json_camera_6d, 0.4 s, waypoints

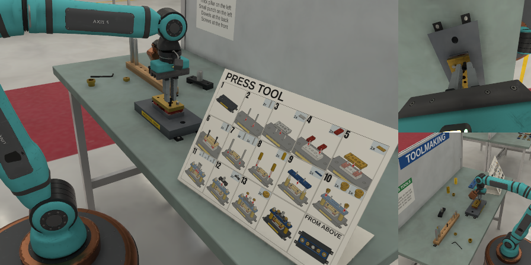R -91 -111 1140, -3 88 48, -83 24 -50, 12. Base. Camera 1418, 3 -88 -48
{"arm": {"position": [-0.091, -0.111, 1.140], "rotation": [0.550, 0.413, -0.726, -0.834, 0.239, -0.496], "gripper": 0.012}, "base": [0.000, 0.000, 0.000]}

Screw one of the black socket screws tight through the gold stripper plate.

{"arm": {"position": [-0.091, -0.102, 1.145], "rotation": [0.551, 0.413, -0.726, -0.834, 0.242, -0.495], "gripper": 0.000}, "base": [0.000, 0.000, 0.000]}
